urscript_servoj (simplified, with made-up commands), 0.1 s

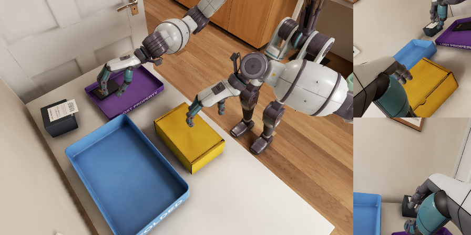R joints 44 28 -24 101 -9 -57 67, 866 -250 143, 59 10 -80, 75 -45 49, 29, tips 21 34 153, 30 83 154, 6 83 155. L joints 72 46 -69 121 30 -70 55, 660 75 128, 12 -2 -99, -94 31 -12, 110, tips 21 7 153, 30 -123 155, 6 -123 155. Torso joints 509. Base. Camera 1051 423 834, -35 -47 -81, -77 63 -4
right: servoj([0.7740, 0.4833, -0.4243, 1.7554, -0.1608, -0.9925, 1.1640])
right: rq_move(193)
right: set_thumb([0.021, 0.034, 0.153])
right: set_index([0.030, 0.083, 0.154])
right: set_middle([0.006, 0.083, 0.155])
left: servoj([1.2641, 0.8046, -1.2017, 2.1128, 0.5258, -1.2278, 0.9553])
left: rq_move(20)
left: set_thumb([0.021, 0.007, 0.153])
left: set_index([0.030, -0.123, 0.155])
left: set_middle([0.006, -0.123, 0.155])
set_torso([0.509])
set_base([0.000, 0.000, 0.0000])

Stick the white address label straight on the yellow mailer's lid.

right: servoj([0.7840, 0.4465, -0.4017, 1.6174, -0.3704, -0.8473, 1.2395])
right: set_index([0.030, 0.083, 0.155])
right: set_middle([0.006, 0.084, 0.155])
left: servoj([1.3345, 0.8558, -1.2289, 2.0435, 0.7265, -1.0417, 0.6832])
left: rq_move(21)
left: set_index([0.030, -0.123, 0.154])
